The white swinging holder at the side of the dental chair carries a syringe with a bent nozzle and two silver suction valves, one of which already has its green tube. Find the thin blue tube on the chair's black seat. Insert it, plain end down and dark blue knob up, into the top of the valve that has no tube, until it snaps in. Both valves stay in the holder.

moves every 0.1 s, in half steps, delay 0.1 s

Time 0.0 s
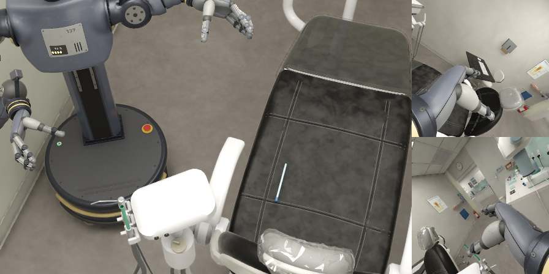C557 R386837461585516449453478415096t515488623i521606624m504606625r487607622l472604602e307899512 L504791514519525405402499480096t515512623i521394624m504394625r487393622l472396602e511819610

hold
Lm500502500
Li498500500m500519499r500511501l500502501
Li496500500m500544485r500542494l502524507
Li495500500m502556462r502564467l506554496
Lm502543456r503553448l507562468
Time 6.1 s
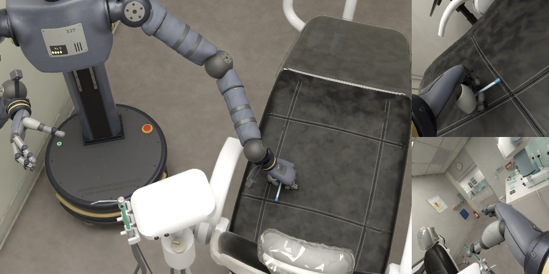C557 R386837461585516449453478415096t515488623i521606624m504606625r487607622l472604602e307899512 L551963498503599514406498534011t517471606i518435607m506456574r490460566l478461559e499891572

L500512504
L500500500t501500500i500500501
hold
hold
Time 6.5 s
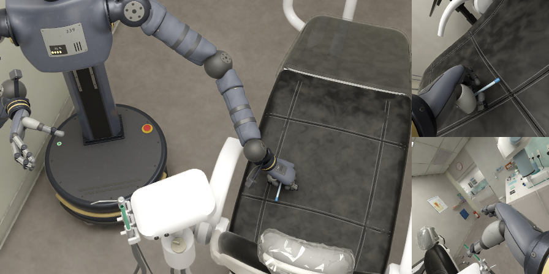C557 R386837461585516449453478415096t515488623i521606624m504606625r487607622l472604602e307899512 L551963498502599514406498534011t518471606i518435607m506456574r490460566l478461559e499891572

hold
hold
hold
Lt500498500i500502500
L498502502t500495500i501505500
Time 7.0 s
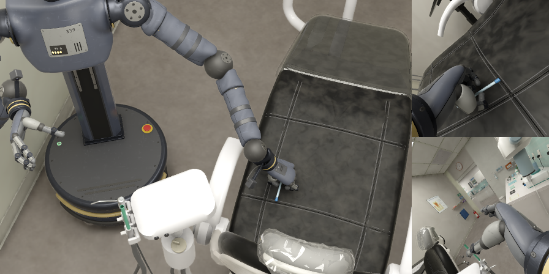C557 R386837461585516449453478415096t515488623i521606624m504606625r487607622l472604602e307899512 L551963498502599514406498534010t518471606i518435608m506456574r490460566l478461559e499891572

hold
Li500504500
Lt500498500i500504501
Li500504501
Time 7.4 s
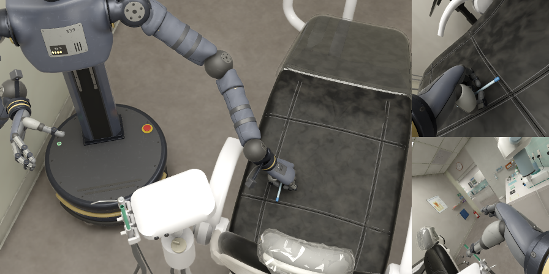C557 R386837461585516449453478415096t515488623i521606624m504606625r487607622l472604602e307899512 L551963498502599514406498534003t518466606i518440607m506456574r490460566l478461559e499891573

L500500500t499498500i500504501
Lt500497500i501505500
Lt500497500i501505500
Lt500497500i500505500
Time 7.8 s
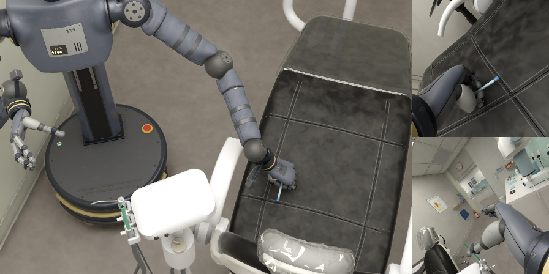C557 R386837461585516449453478415096t515488623i521606624m504606625r487607622l472604602e307899512 L551963498502599514406498534000t517464607i519445608m506456574r490460566l478461559e499891573

L500502500t501495497i501505497m500500499r500500499
L500504500t502486491i503512491m500500497r500500497l501500498
Lt502483488i503515488
Lt502484490i503514490m500500497r500500497l501500497
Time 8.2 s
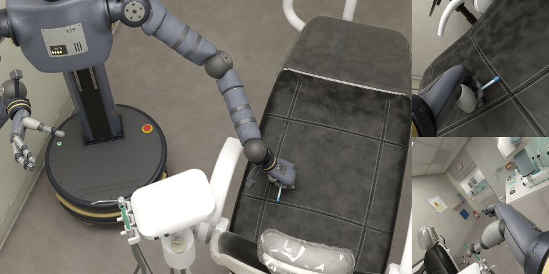C557 R386837461585516449453478415096t515488623i521606624m504606625r487607622l472604602e307899512 L551963498502599514406498534000t518463606i519446608m506456572r490460564l479461558e499891573

Lt502483490i504517489m500500497r500500497
Lt502483490i504517488m500500497l500500498
Lt502482489i504518487m500500497r500500497l500500498
hold
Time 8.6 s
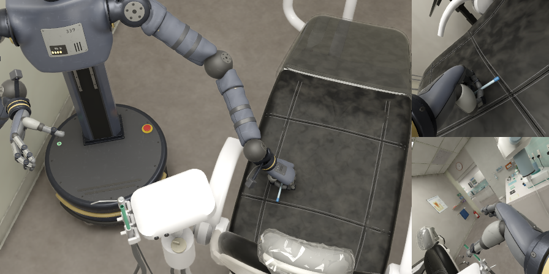C557 R386837461585516449453478415096t515488623i521606624m504606625r487607622l472604602e307899512 L551963498502599514406498534000t518463605i519446608m506456568r490460561l479460555e499891573

Lt503481488i505519485m500500497r500499497l501499498
hold
L500498502t503480487i505520484m500500497r500499498l500499498
L500492500
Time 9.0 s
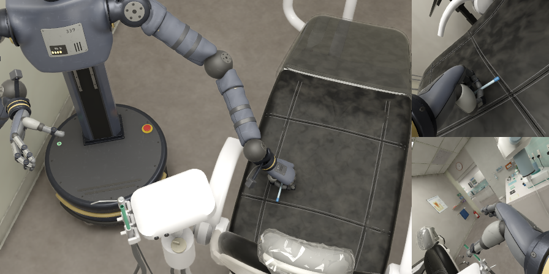C557 R386837461585516449453478415096t515488623i521606624m504606625r487607622l472604602e307899512 L550963498502599514406498534000t518462605i519446608m506456565r490459558l479459553e499891573

L500478498
L500464496i505521483m500499498r500499499l500499498
L500454498
L500448500
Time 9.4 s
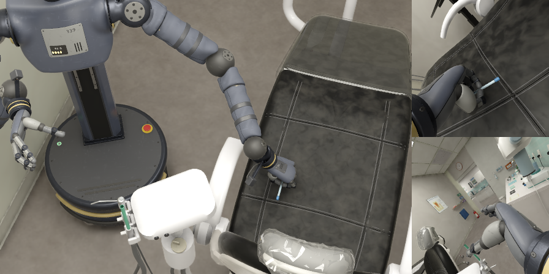C557 R386837461585516449453478415096t515488623i521606624m504606625r487607622l472604602e307899512 L550958498502599514406498534000t518462605i519446608m506456563r490459557l478459552e500889574

L500454500r499499499
L500464500
L498480498
hold
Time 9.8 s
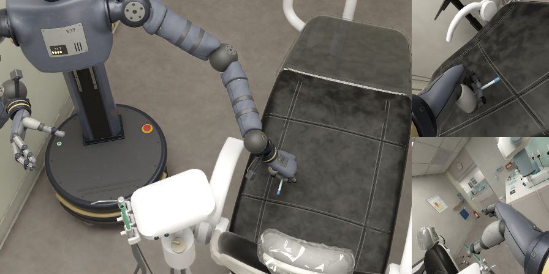C557 R386837461585516449453478415096t515488623i521606624m504606625r487607622l472604602e307899512 L550949498503599514406498534000t518462605i519446608m506455563r490458556l478458551e503886576

hold
hold
L500488500
L498474500498500500500
L494448498494500502500
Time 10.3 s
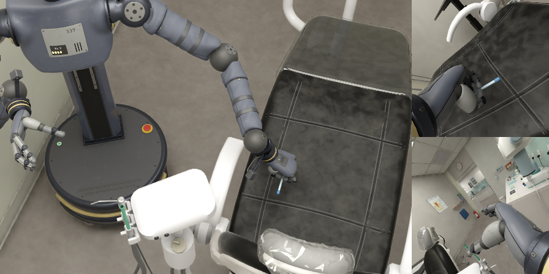C557 R386837461585516449453478415096t515488623i521606624m504606625r487607622l472604602e307899512 L550947497502599514406498534000t518462605i519446608m506455563r490458556l478458551e504885577

L488428496492502506500
L486410496484504510500
L482404497476504515500e529454543
L480402495470506517500
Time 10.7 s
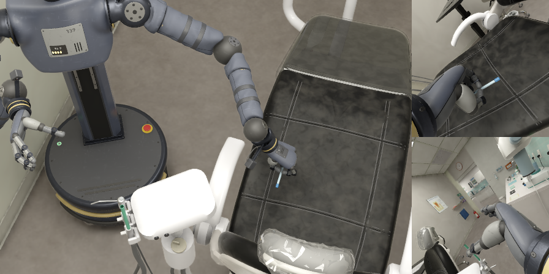C557 R386837461585516449453478415096t515488623i521606624m504606625r487607622l472604602e307899512 L548934496499600507407496536000t518462605i519446608m506455563r490458556l478458551e507881581

L476406493468506517500
L472410491469506519500
L470410489469506519500
L466414487471506519500
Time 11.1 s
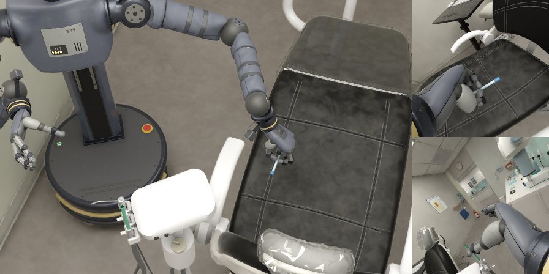C557 R386837461585516449453478415096t515488623i521606624m504606625r487607622l472604602e307899512 L542911494485597482409493541000t518462605i519446608m506455563r490458556l478458551e513869593

L460418485471506519500
L456422483469506519500
L451424481469506519500t502480488i505521482r500499499
L445432478469506519500
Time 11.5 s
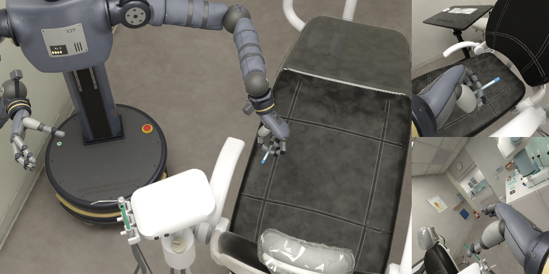C557 R386837461585516449453478415096t515488623i521606624m504606625r487607622l472604602e307899512 L533895490473589464412492546000t518462605i519446608m506455563r490458556l478458551e514864598

L439438474468506517500
L433446472470506517500
L429452470471506519500
L425460466469506519500
